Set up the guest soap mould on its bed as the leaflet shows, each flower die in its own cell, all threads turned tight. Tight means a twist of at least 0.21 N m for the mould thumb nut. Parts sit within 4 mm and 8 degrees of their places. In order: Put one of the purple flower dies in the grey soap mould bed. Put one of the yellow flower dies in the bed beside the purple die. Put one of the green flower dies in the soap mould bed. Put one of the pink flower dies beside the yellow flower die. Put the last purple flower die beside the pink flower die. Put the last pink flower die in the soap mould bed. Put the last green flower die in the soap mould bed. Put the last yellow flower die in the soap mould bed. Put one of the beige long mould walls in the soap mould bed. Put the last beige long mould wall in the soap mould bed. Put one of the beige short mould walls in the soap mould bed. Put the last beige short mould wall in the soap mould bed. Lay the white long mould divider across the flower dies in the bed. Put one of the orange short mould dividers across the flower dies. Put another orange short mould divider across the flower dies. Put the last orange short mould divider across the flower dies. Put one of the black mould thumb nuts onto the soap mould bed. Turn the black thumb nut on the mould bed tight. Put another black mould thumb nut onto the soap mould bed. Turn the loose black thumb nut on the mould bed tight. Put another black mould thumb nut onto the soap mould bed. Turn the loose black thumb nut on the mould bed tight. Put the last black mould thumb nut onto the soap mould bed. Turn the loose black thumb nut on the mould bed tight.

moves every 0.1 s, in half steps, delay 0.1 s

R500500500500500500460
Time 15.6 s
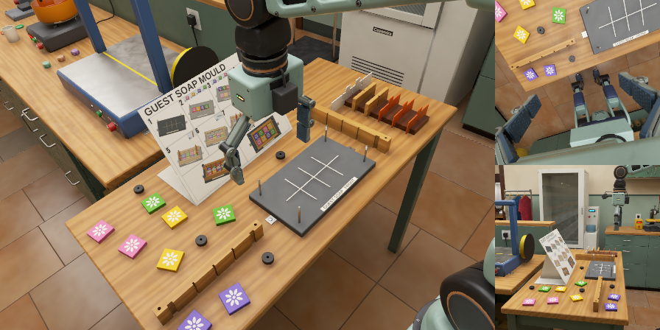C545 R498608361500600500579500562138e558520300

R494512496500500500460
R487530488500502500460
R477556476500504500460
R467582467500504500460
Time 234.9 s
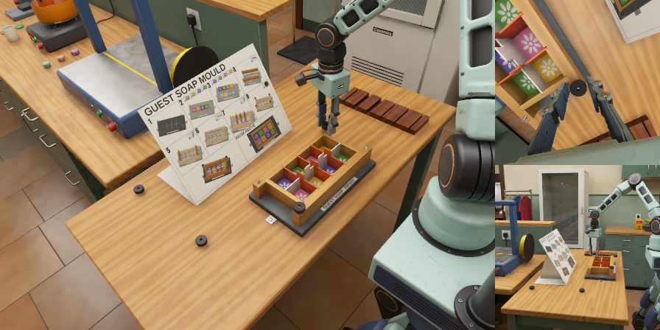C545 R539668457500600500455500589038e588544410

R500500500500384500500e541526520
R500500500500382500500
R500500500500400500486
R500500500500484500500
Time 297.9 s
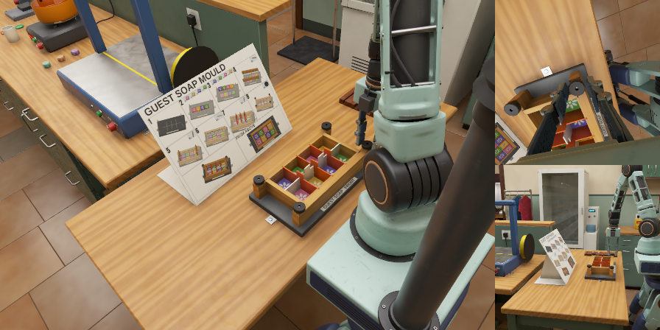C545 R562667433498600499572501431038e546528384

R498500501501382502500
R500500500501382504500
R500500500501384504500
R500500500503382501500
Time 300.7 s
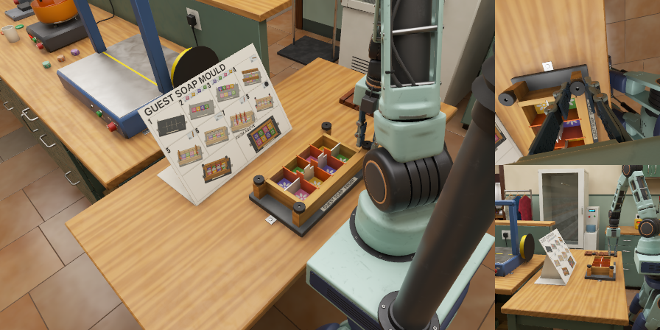C545 R562667433498600500568501426028e546527384

R502500499497618497500e477504502
R502500499497618497500
R502500499497618497500
R502500499497618497500
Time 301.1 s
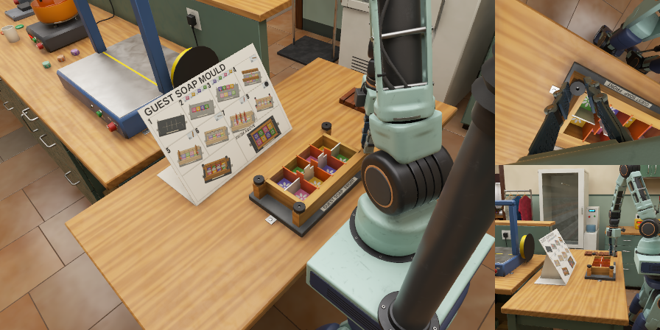C545 R562667433498600500485499401028e541528385

R502500499497620497500
R502500499497610497500
R502500499499566498500
R502498499499524498500
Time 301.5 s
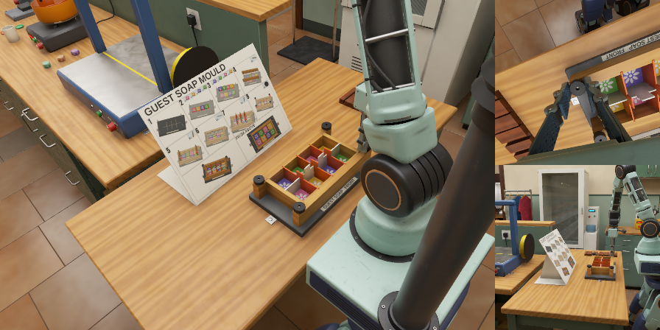C545 R562668433498600499417498445028e534530386

hold
hold
R502500499500448500510
R502500499501400502500
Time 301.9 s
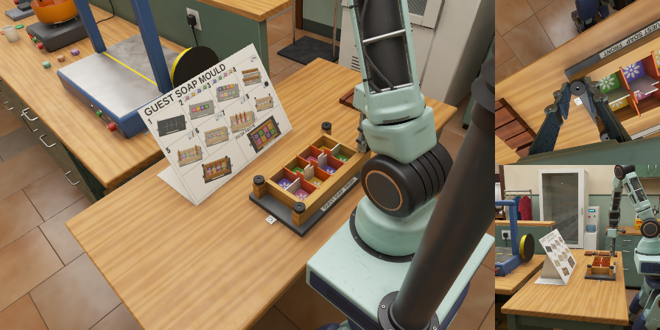C545 R562668433498600499417498444028e533531386

R502500499501384502500
R500500500501380502500
R498500501501382502500
R500500500501382502500
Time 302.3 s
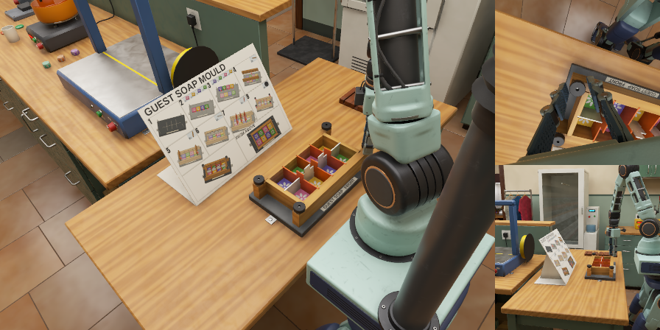C545 R562668433499600499479499402038e540529385

R500500500501382504500
R500500500501382504500
R500500500501382502500
R498500501501382502500
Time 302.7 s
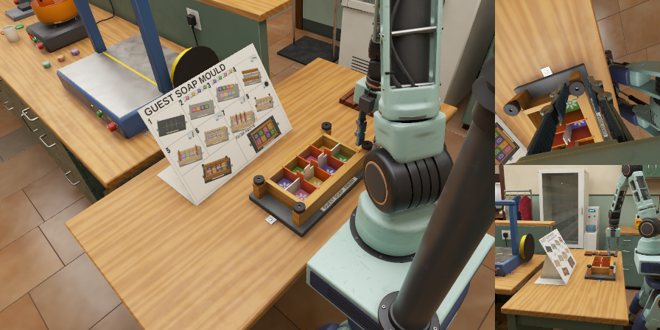C545 R563668433498600499572501431038e546528384

R498500501501386502500
R500500500501384502500
R500500500501384504500
R500500500503382503500
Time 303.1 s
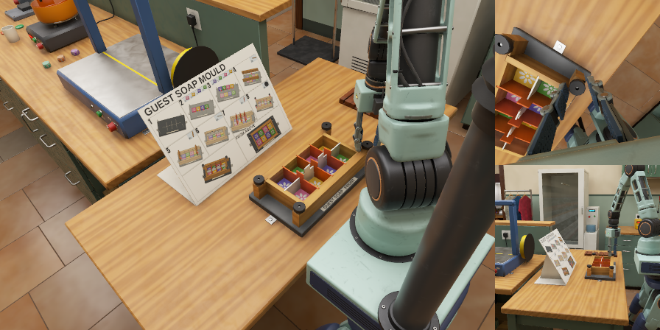C545 R562668433499600499600501502038e550527384

R500500500503384501500
R500500500501382502500
R498500501501384502500
R500500500503382501500
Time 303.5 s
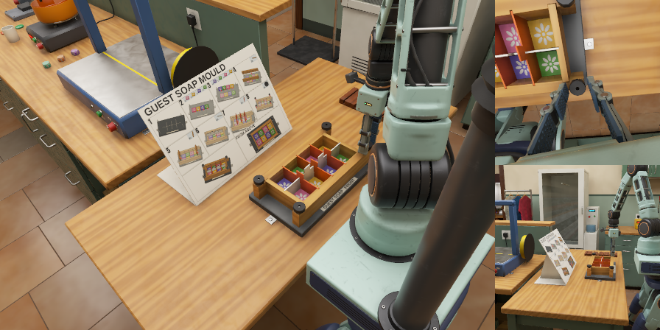C545 R562667433498600499552502585038e555527383

R500500500503382503500
R500500500501380504500
R500500500501380502500
R498500501503400501485
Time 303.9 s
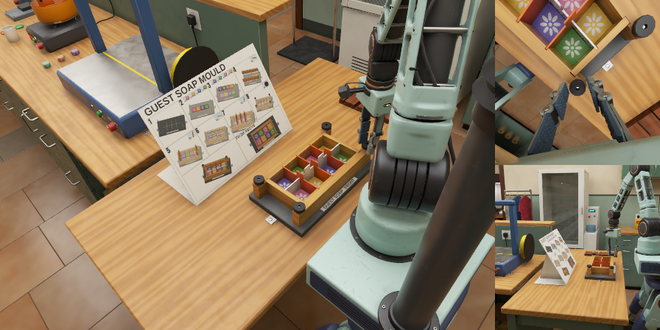C545 R562667433498600499465500594038e560527382

R498500501502484499500
R502500499499572498500
R500500500497610499500
R500500500497618499500
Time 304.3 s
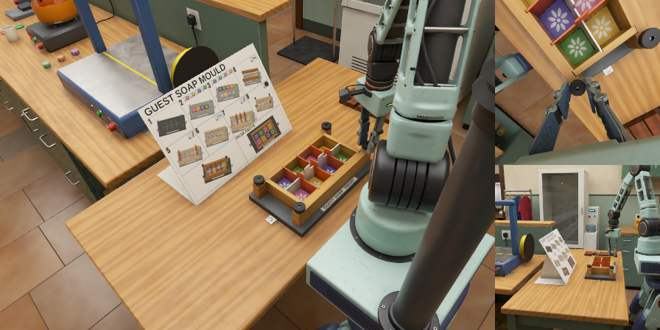C545 R562668433499600499471500596029e560527382

R500500500497618499500
R500500500497616499500
R502500499497618497500
R502500499495618498500
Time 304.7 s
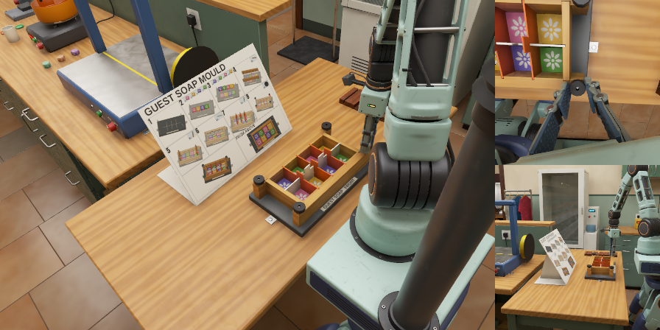C545 R562668433498600500548501588028e556527382

R502500499497616499500
R501500497497618499500
R501500497497618499500
R501500497497618499500
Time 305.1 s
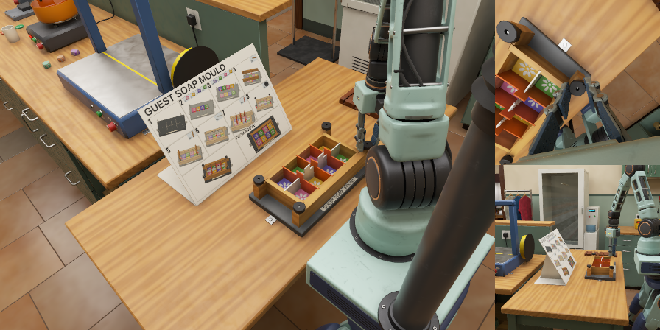C545 R562668433498600500600502506028e551527383

R501500497497616497500
R501500497497618497500
R501500497497618497500
R501500497497618497500
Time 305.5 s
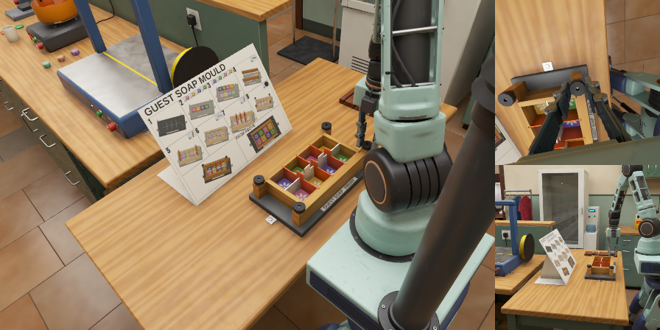C545 R562668433498600500567501426028e546528384

R501500497497616497500
R502500499497618497500e476504504
R502500499497618497500
R502500499497616497500
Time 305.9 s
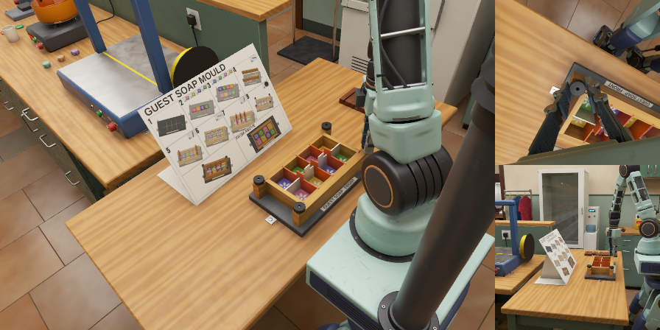C545 R562668433498600500484500401028e541528385

R502500499497618497500
R502500499497600499510
R502500499500516500500
R502500499500428500500
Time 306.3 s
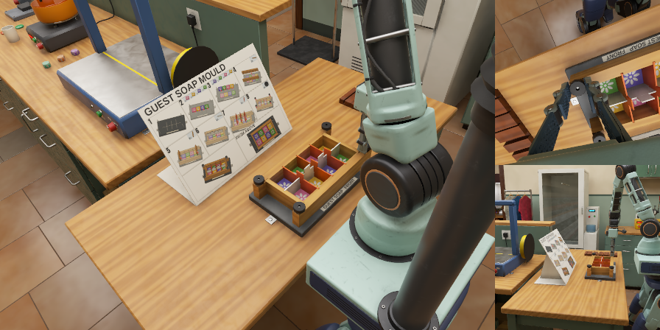C545 R562668433498600500421498439031e534530386

R500500500500390500500
R499500503501382502500
R500500500501384502500
R500500500501382502500
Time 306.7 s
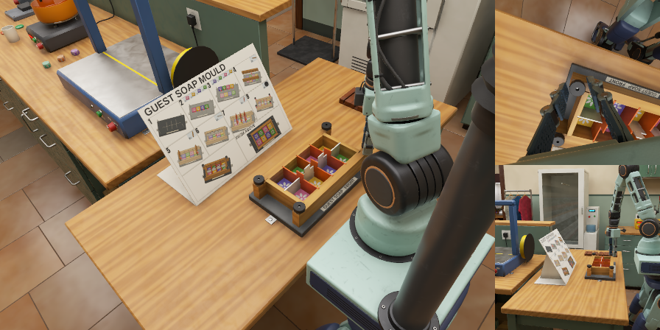C545 R562668433499600499490499400039e540529385

R498500501501382502500
R500500500501382502500
R500500500501382502500
R500500500501382502500
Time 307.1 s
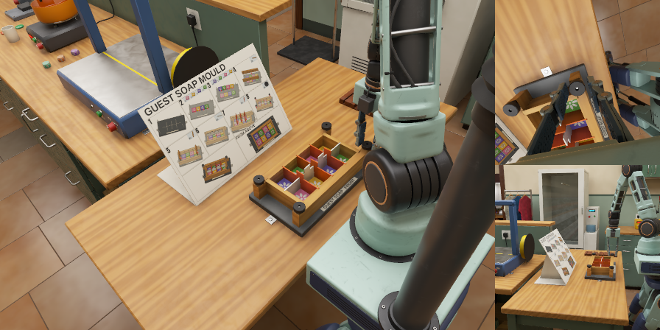C545 R562668433499600499572500430039e546528384

R500500500501382502500
R500500500501384502500
R498500501501382502500
R498500501501382504500
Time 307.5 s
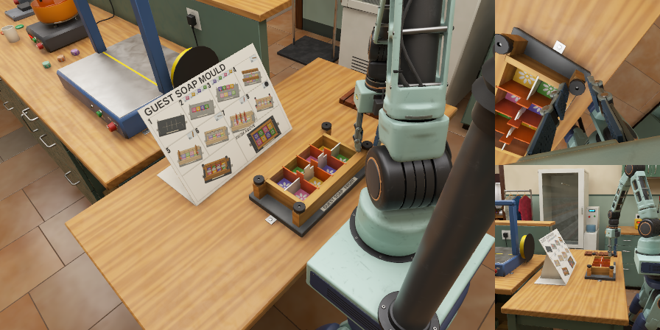C545 R562668433499600499599501514039e551527384

R500500500501384504500
R500500500501384502500
R500500500503382501500
R500500500503384501500
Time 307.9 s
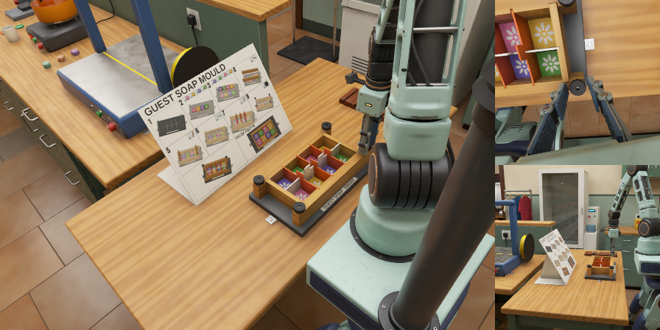C545 R562668433498600499552502585039e555527383

R500500500503382501500
R498500501501382502500
R500500500501382502500
R500500500503390503500
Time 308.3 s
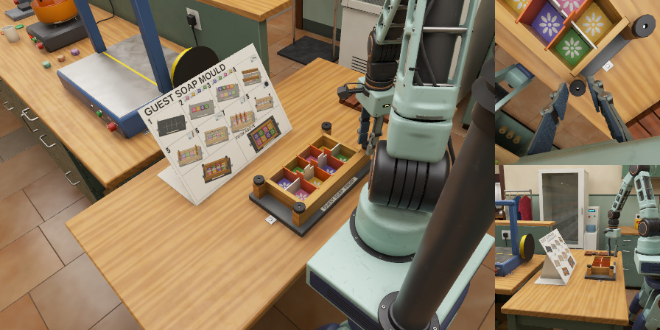C545 R562668433499600499465501593039e560527382

R500500500501434502500
R500500500500478500500
hold
hold
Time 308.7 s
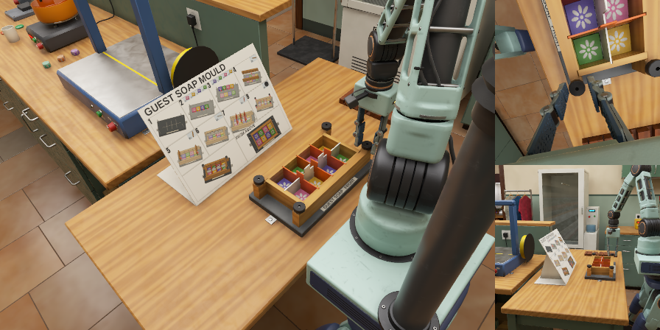C545 R562668433499600499430500572039e563528382

R500500500500550500485
R500500500497600499500
R500500500497616499500
R500500500499616498500
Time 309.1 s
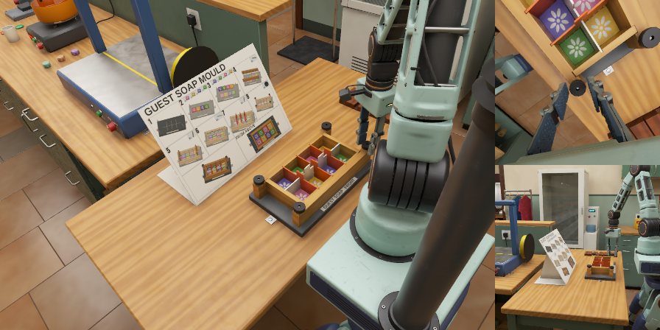C545 R562668433498600499472501596039e561527382

R500500500499616496500
R500500500497614497500
R500500500497618499500
R501500497497618499500
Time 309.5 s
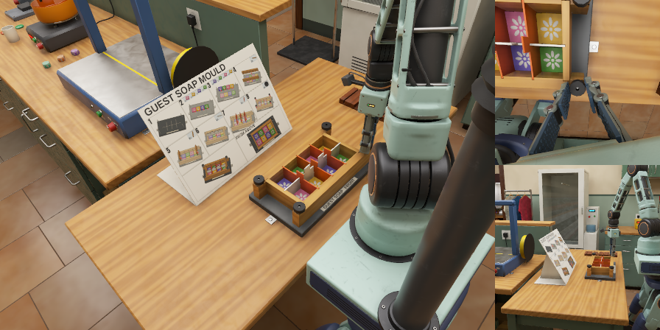C545 R562668433499600499557501582029e556527383

R501500497497618499500
R501500497497618499500
R501500497497616499500
R501500497497616497500
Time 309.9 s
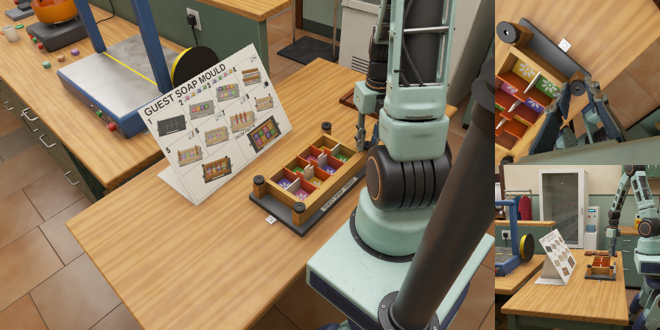C545 R562668433498600500598502517028e551527383

R501500497497618497500
R501500497497618497500
R501500497497618497500
R501500497497618497500
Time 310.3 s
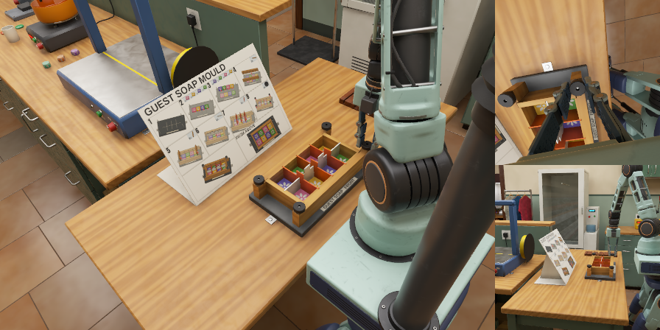C545 R562668433498600499567501426028e546528384

R501500497499618496500
R501500497499618496500
R502500499497616497500
R502500499497618497500e473508507
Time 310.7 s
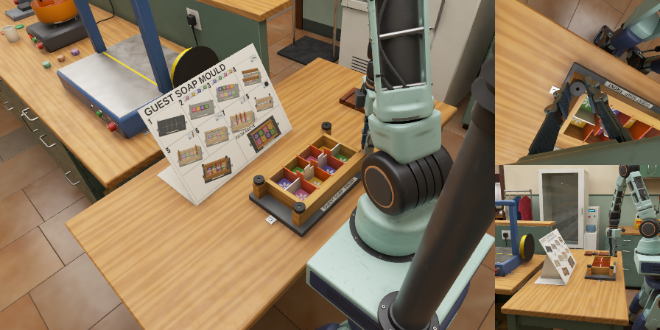C545 R562668433498600500484500401028e541529385

R502500499497618497500
R502500499497602499510
R502500499498520501500
R500500500500428500500
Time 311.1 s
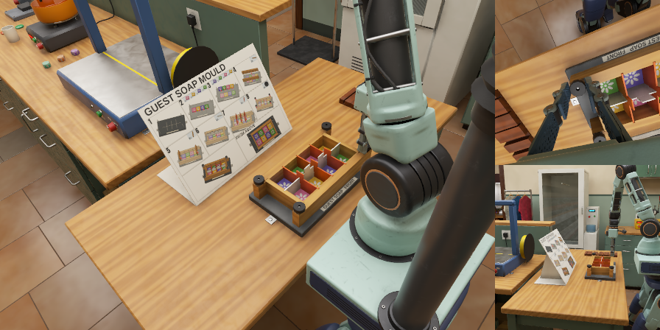C545 R562668433498600499421498439034e535530386

R501500502501388502500
R500500500501384502500
R500500500501382502500
R500500500501384502500
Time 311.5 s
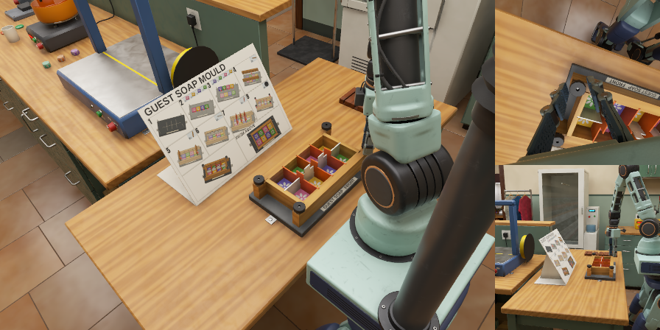C545 R562668433498600499490499400038e540529385

R499500503501382502500
R498500501501384502500
R499500498501382504500
R499500498501384504500
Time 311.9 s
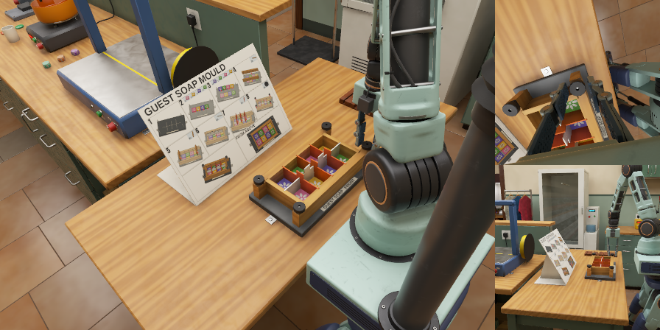C545 R562668433499600499572500431038e546528385

R500500500501382502500
R500500500503382501500
R500500500503384501500
R500500500501384502500
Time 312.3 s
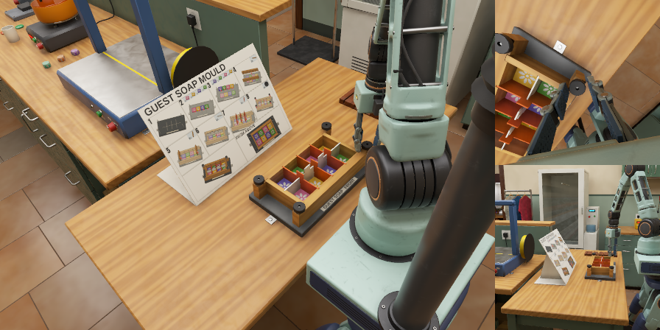C545 R562668433499600499599501514038e551527384

R498500501501384502500
R501500502501382502500
R500500500501380504500
R500500500501384504500
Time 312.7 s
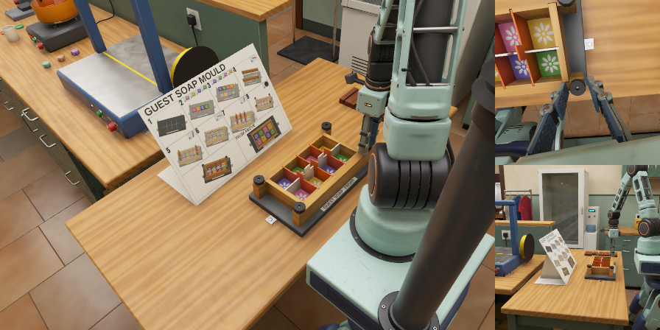C545 R562668433499600499552502586038e555527383

R500500500503382501500
R498500501503382501500
R498500501503384501500
R500500500503398501485
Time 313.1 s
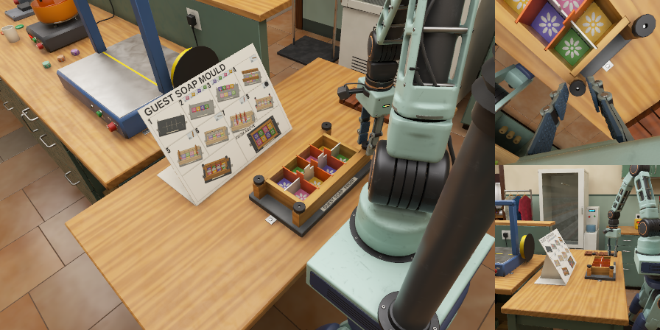C545 R562668433499600499476501597038e560527383

R500500500501482502500
R500500500498572501500
R500500500497612499500
R500500500497618497500
